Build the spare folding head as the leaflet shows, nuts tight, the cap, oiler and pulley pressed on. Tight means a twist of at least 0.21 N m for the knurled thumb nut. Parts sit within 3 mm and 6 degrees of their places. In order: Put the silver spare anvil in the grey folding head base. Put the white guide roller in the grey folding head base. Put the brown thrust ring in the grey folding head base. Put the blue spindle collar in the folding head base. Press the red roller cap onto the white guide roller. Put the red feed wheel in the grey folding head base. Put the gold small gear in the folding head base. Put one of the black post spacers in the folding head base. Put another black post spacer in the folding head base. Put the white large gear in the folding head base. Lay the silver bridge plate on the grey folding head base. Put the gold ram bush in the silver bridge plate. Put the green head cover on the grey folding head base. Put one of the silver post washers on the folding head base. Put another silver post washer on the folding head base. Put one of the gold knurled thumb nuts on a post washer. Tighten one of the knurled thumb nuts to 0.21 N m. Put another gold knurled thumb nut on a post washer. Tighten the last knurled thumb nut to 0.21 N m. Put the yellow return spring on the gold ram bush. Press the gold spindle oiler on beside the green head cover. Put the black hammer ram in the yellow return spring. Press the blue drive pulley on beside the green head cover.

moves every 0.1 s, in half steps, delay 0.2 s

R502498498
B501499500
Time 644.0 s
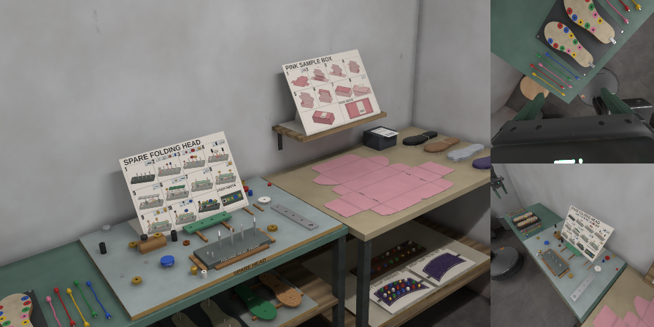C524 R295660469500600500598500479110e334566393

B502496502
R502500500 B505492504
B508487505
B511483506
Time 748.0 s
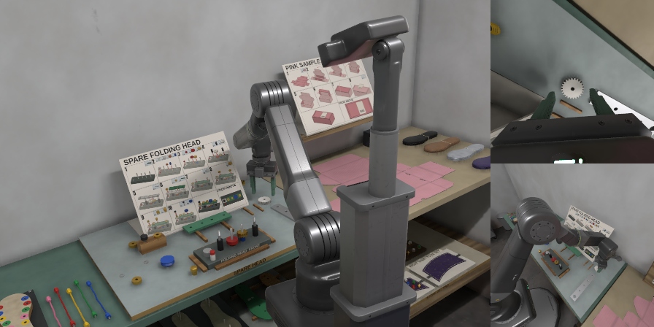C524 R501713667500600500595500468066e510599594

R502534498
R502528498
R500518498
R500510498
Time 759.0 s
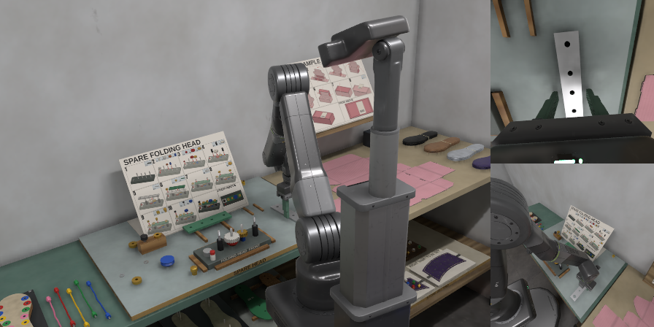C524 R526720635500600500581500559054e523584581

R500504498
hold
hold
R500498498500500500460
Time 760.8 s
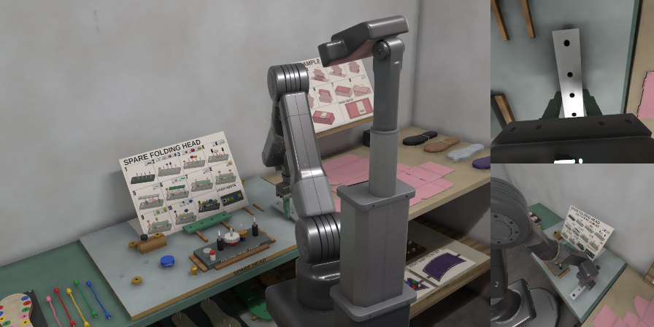C524 R526717634500600500584500554040e522583580

R459450465500536500500
R459456463500534500500
R459460463500534500500
R459462463500536500500
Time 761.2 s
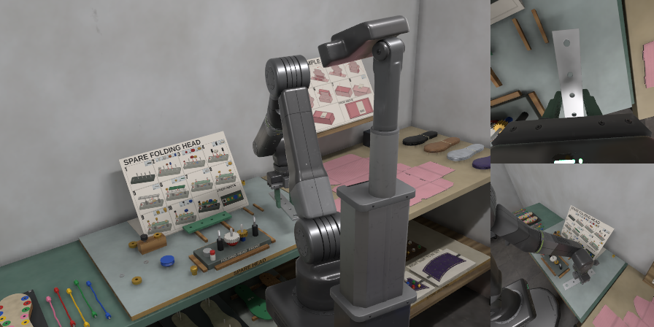C524 R518705627500600500596500529040e521576567

R459466463500536502500
R459468461500534502500
R459470461500534500500
R459472461500536500500
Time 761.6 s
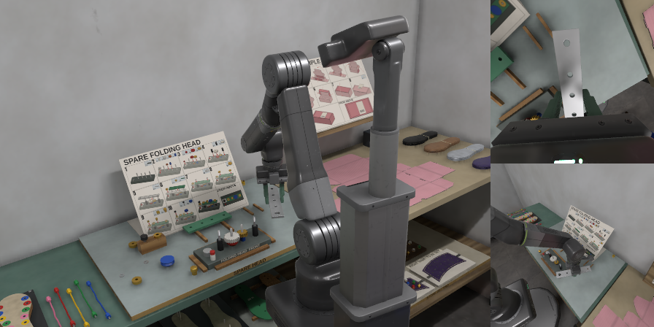C524 R508696618500600500600500499040e520570554

R459474461500536500500
R459476461500536500500
R457478459500536502500
R456482457500534502500
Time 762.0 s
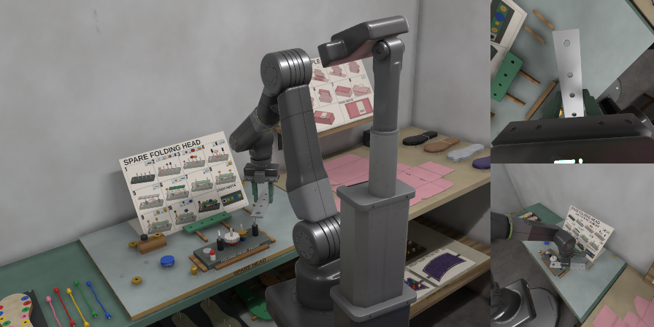C524 R499692611500600500597500475040e520568547

R454484457500534500500
R452488458500536500500
R452490456500536502500
R450498454500536502500
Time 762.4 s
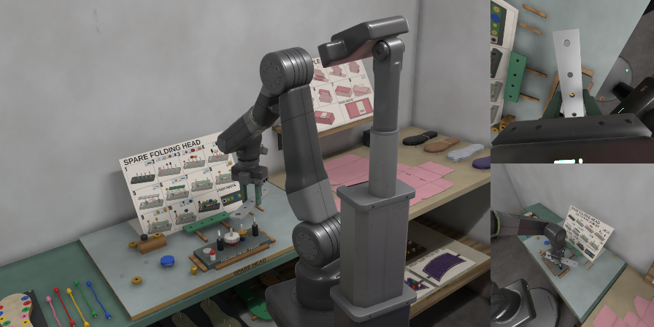C524 R489688601500600500586500449040e519567540

R450508452500534500500
R456520457498532500500
R466528468498528500500
R480526482500518502500
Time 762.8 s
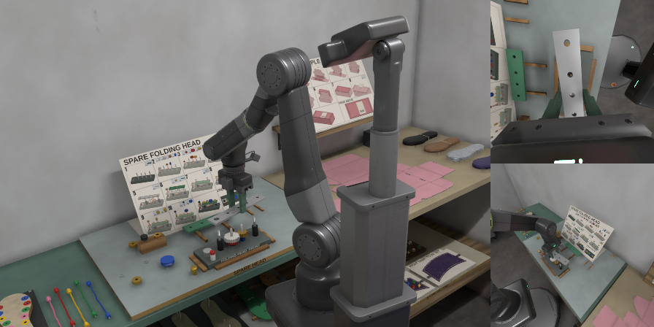C524 R478689591500600501569500428040e517566536

R493520491500510502500
R500510496500506500500
R500502498
R502498500500502500500
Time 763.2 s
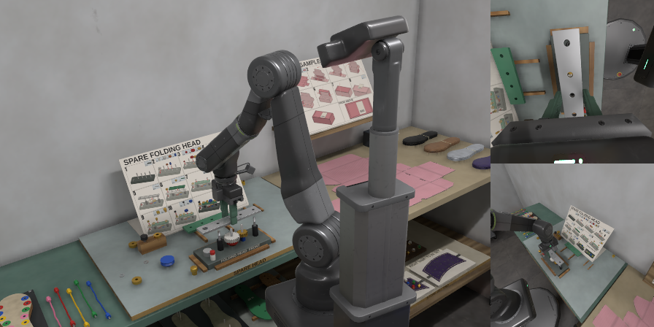C524 R473695586500600500557500418040e512568537

R502498500
hold
hold
hold
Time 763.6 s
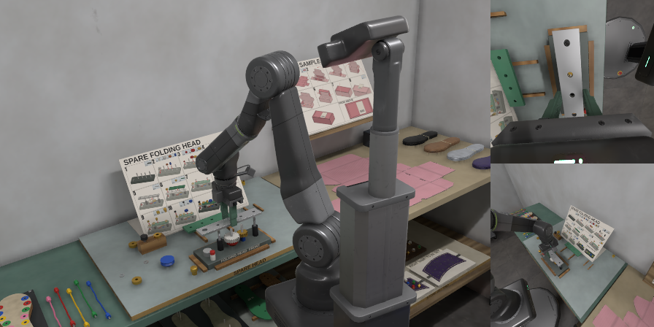C524 R473696586500600500555500417040e511568538

hold
hold
hold
hold
R504496500
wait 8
R502508500
R502518500
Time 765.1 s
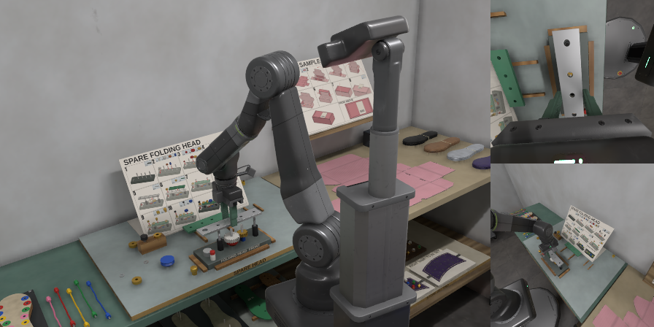C524 R473696586500600500555500417040e511568538

R502516500
R502508500
R502502498
hold
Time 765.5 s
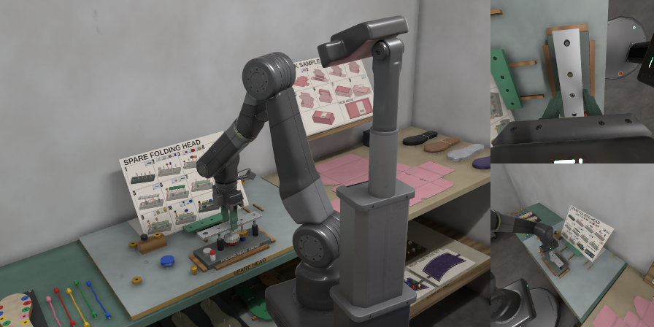C524 R473699587500600500555500417040e509569540

hold
hold
R502508500
R502518500
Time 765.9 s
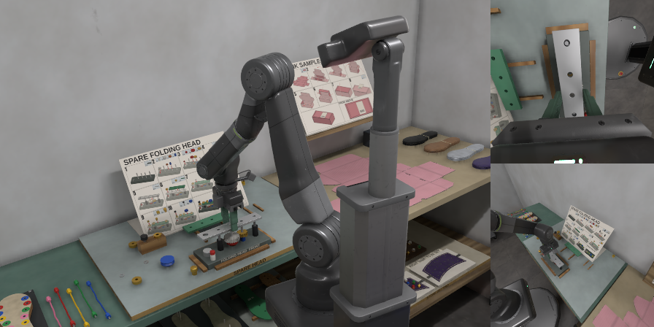C524 R473700586500600500555500417040e508569540

R502516500
R502508500
hold
hold
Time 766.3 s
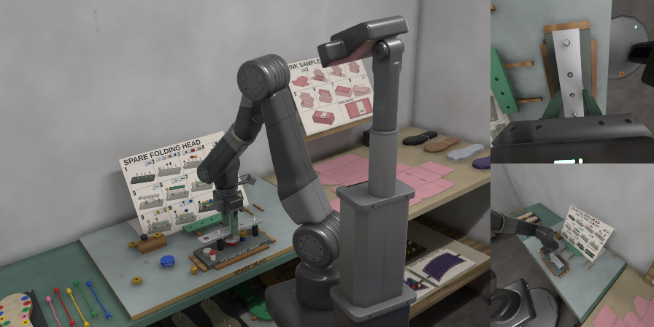C524 R473704587500600500555500417040e506571542

hold
R502506498
R502514498
R500512500
R500506500
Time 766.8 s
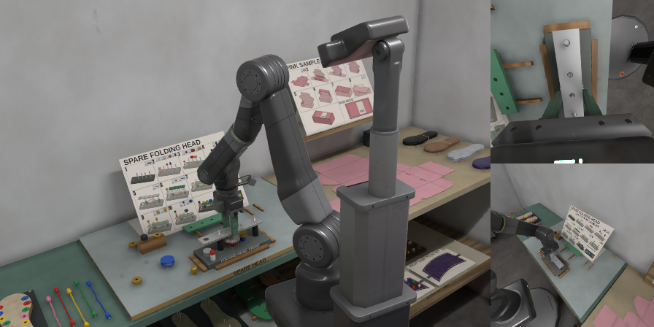C524 R473706586500600500555500417040e504572543

hold
hold
hold
R502502498500500500510
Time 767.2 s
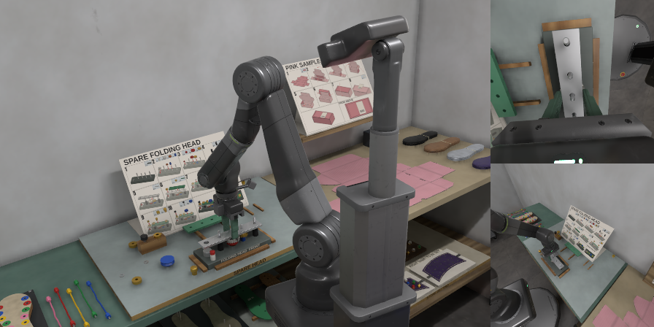C524 R473707587500600500555500417040e503572544

R502502498500500500508
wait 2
R498484500500498500500
R490460501500492500500
R468448504500484500500
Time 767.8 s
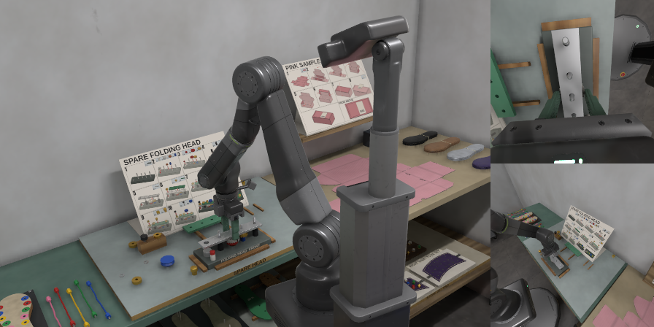C524 R473708586500600500555500417048e503572544

R435452510500476500500
R411464517500470500492
R402478518500466500500
R400490521500464500500
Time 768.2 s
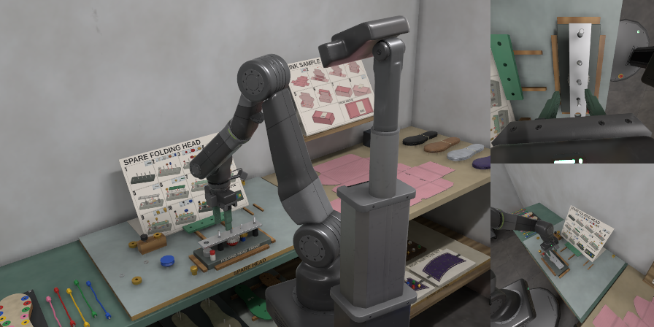C524 R465698588500600500565500424048e505571541

R402498522500464500500
R402504522500464502500
R402508522500464502500
R404512522500466502500
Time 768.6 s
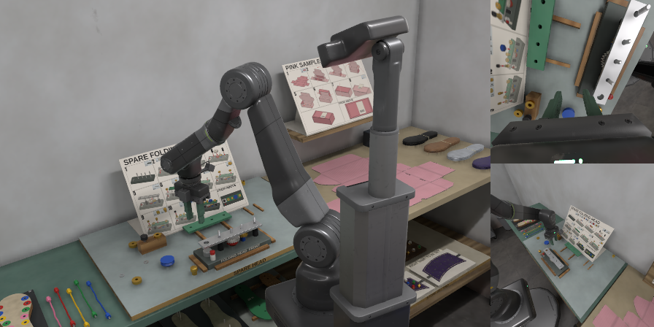C524 R442695592501600500583499444040e493576544

R406520522500468502500
R416526519500472500500
R435528514500478500500
R463526509500486502500
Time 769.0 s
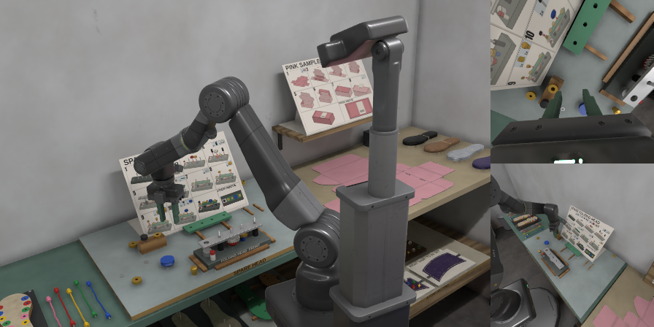C524 R420699597500600500595500468040e478586549

R484518504500492502500
R496510500500496502500
hold
hold
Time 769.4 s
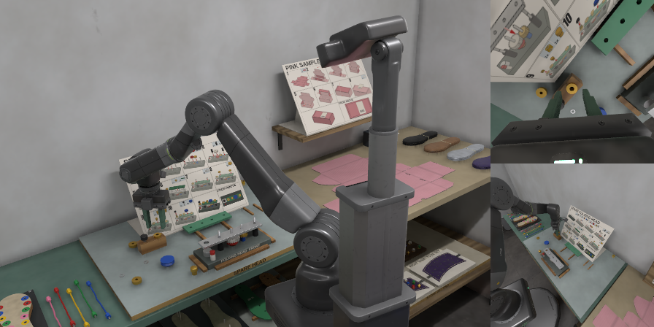C524 R410705599501600500598499480040e470593552

hold
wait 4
R504514500
R504528498
R504530498
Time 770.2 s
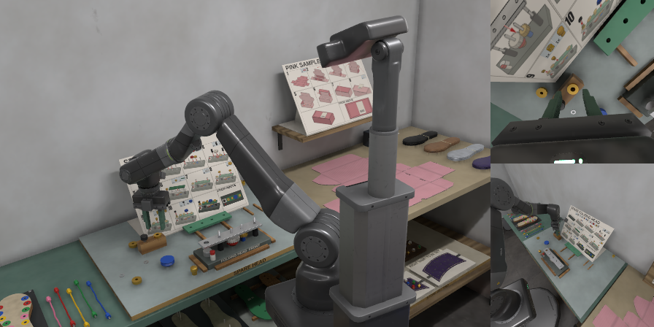C524 R410705599500600500598500480040e470594552

R504524498
R502516500
R502508500
R502502500
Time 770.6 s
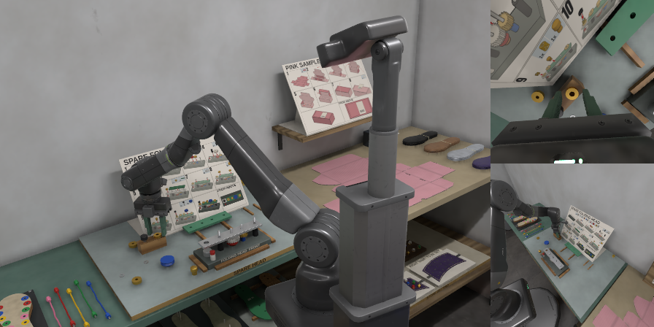C524 R410711599500600500598500480040e468596553

hold
R502498500500500500460
hold
hold
hold
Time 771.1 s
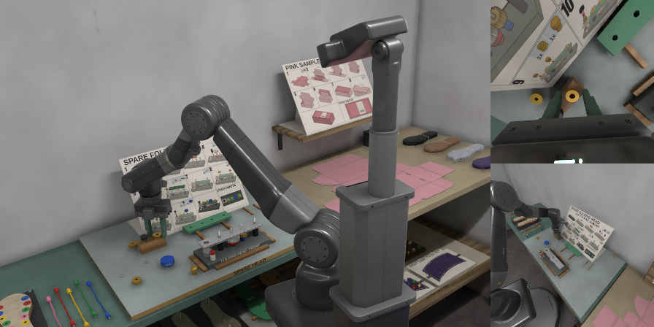C524 R410713599500600500598500480040e467597553

hold
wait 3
R506474497
R511450493500498500500
R535442477
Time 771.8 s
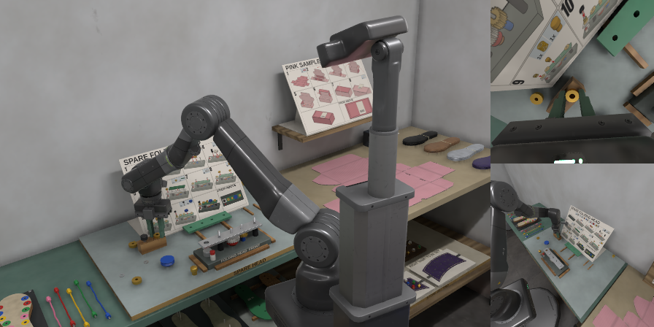C524 R410713599500600500598500480025e467597553

R562448462500496500500
R577458454500496500500
R581468452500496500500
R582476449500494500500
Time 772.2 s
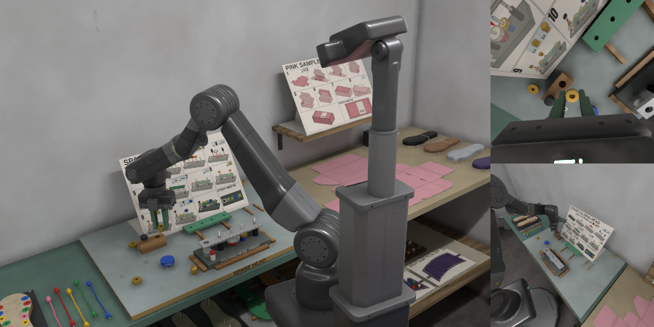C524 R417702595500600500598500482025e476587548

R582482449500494500500
R585488451500496498500
R585494453500496498500
R575504458
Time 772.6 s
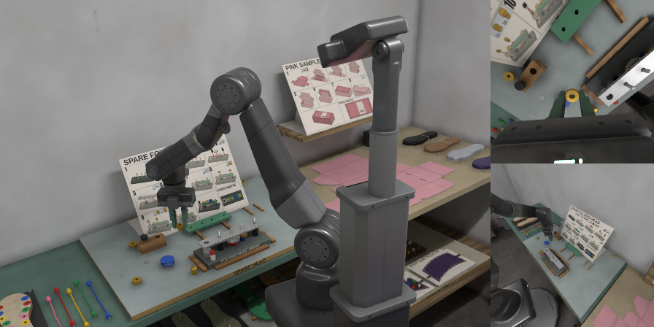C524 R435697584499600500599501486025e490576540

R560512466498498500500
R538514479
R521514491500498500500
R510512497
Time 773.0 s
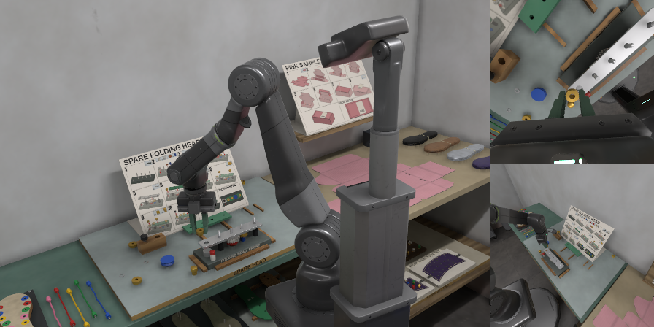C524 R452697575500600500599500488025e500571535

hold
R502502500
R502500500
hold
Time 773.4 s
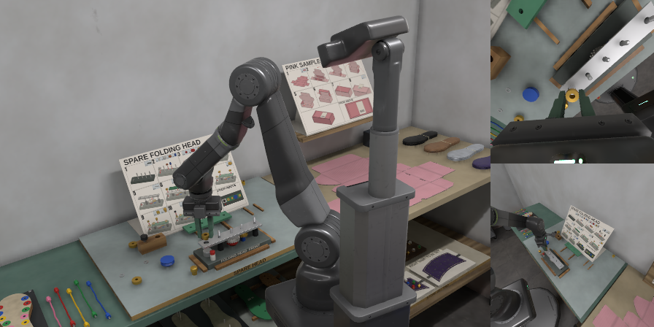C524 R454700574500600500599500489025e501571535

hold
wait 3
R502510500
R502518500
R502518500
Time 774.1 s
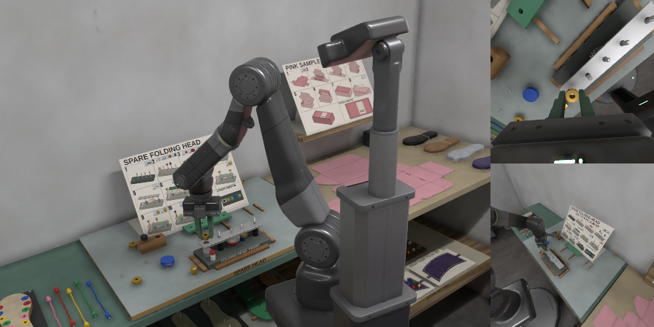C524 R454700574500600500599500489025e500571535

R502514500
R502512500
R502512500
R502510500
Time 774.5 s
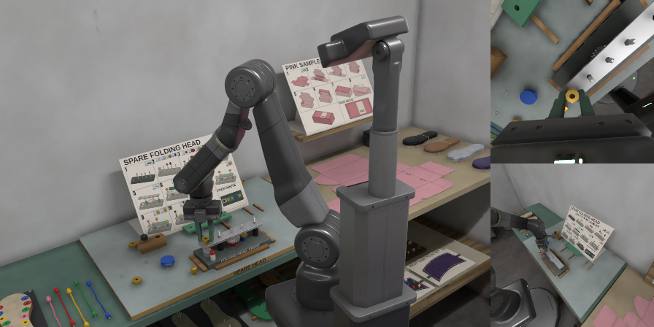C524 R454704574500600500599500489025e498572536

hold
hold
R502496500
R502484500
R502480500
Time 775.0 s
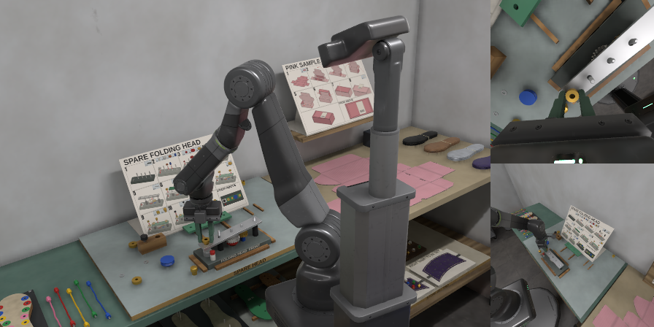C524 R454704574500600500599500489025e497572537

R502484500
R502488500
hold
R502496500
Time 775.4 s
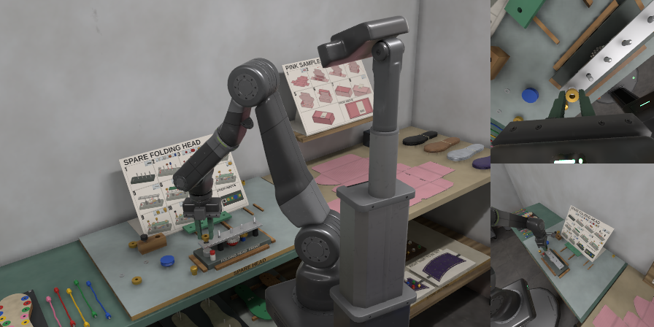C524 R454701574500600500599500489025e500571535

hold
hold
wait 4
R502510500
R502518502
